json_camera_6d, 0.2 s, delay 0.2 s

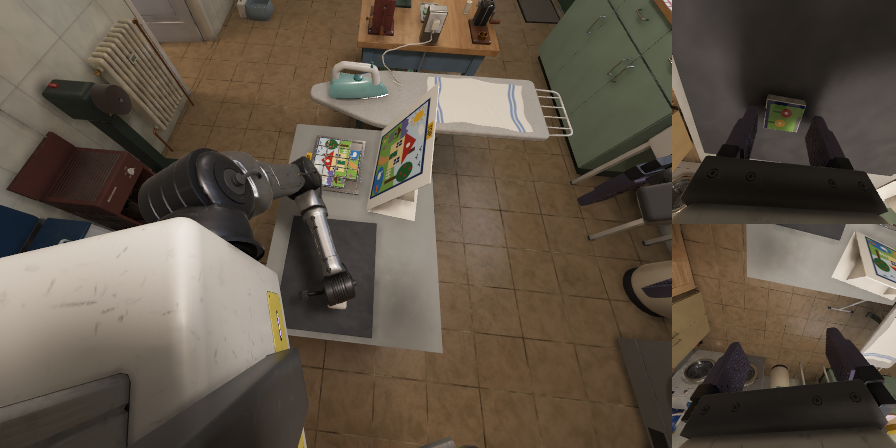R 317 14 236, 0 36 93, -26 -90 35, 94. L 6 229 736, 0 37 93, 7 -93 37, 60. Base. Head 75 69. Camera 813, 0 -36 -93
{"right": {"position": [0.317, 0.014, 0.236], "rotation": [-0.966, 0.241, -0.093, -0.259, -0.900, 0.350], "gripper": 0.094}, "left": {"position": [0.006, 0.229, 0.736], "rotation": [-0.997, -0.067, 0.025, 0.071, -0.928, 0.367], "gripper": 0.060}, "base": [0.000, 0.000, 0.000], "head": [1.309, 1.199]}

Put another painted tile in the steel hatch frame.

{"right": {"position": [0.317, 0.014, 0.236], "rotation": [-0.966, 0.241, -0.093, -0.259, -0.900, 0.350], "gripper": 0.094}, "left": {"position": [0.006, 0.236, 0.753], "rotation": [-0.997, -0.064, 0.032, 0.071, -0.928, 0.367], "gripper": 0.060}, "base": [0.000, 0.000, 0.000], "head": [1.309, 1.197]}
